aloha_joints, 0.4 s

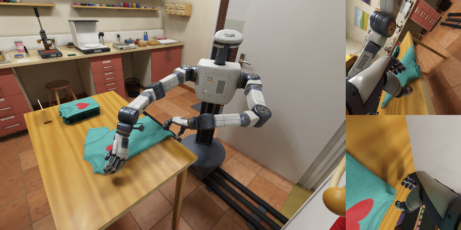R joints 85 22 -66 27 62 -50 -62, 845 -380 47, 39 -59 -71, 67 71 -23, 50, tips 15 14 124, 21 79 125, 4 79 125, -12 80 122, -28 82 109. L joints 79 7 -78 67 124 -53 -83, 554 -189 46, 17 -49 -85, 50 79 -36, 54, tips 16 -11 125, 21 -79 125, 4 -80 125, -12 -80 122, -28 -81 109. Torso joints 517. Base. Camera 1241 -23 625, -81 -19 -55, -26 96 5
[1.376, 0.117, -1.361, 1.171, 2.170, -0.922, -1.452, 0.56, 0.016, -0.011, 0.125, 0.021, -0.079, 0.125, 0.004, -0.080, 0.125, -0.012, -0.080, 0.122, -0.028, -0.081, 0.109, 1.478, 0.392, -1.147, 0.468, 1.085, -0.879, -1.089, 0.52, 0.015, 0.014, 0.124, 0.021, 0.079, 0.125, 0.004, 0.079, 0.125, -0.012, 0.080, 0.122, -0.028, 0.082, 0.109, 0.517, 0.000, 0.000, 0.000]

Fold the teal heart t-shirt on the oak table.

[1.468, 0.103, -1.419, 1.187, 2.114, -0.935, -1.369, 0.52, 0.015, -0.014, 0.124, 0.021, -0.080, 0.126, 0.004, -0.080, 0.125, -0.012, -0.080, 0.122, -0.028, -0.081, 0.110, 1.459, 0.476, -1.134, 0.601, 1.140, -0.852, -1.022, 0.53, 0.015, 0.014, 0.124, 0.021, 0.080, 0.125, 0.005, 0.078, 0.125, -0.012, 0.080, 0.122, -0.028, 0.081, 0.110, 0.522, 0.000, 0.000, 0.000]
